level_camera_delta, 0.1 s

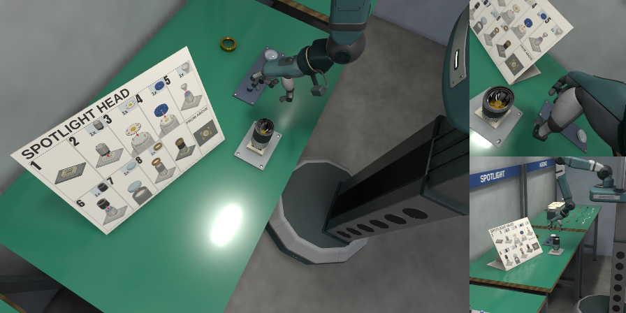R 144 607 451, -4 100 -8, -90 0 44, 38, tips 15 10 116, 15 82 116, 6 44 74. Camera 757, 7 92 40, 100 -8 0

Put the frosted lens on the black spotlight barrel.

R509516551498518501496t500505496i500498500m501500500
